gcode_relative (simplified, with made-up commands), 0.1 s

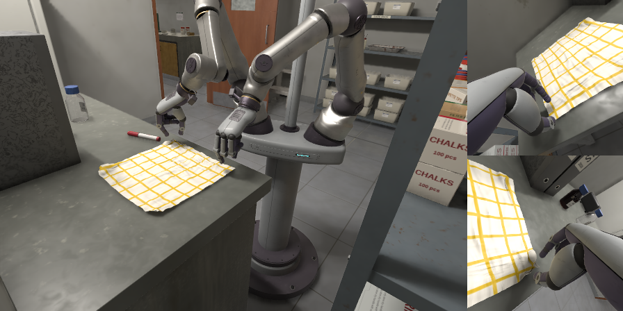R 366 -365 901, -22 -1 -98, 27 -96 -5, 12, tips 17 27 137, 25 75 139, 6 37 99, -11 31 88. L 460 -128 894, 0 0 -100, -94 34 0, 11, tips 15 -28 136, 24 -74 138, 6 -36 99, -11 -31 88. Camera 1105 83 1272, -84 -26 -48, -31 95 3

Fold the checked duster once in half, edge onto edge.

T1 G91 G1 X-1.3 Y0.0 Z-0.8 A-0.1 B0.9 C3.7 S11.9
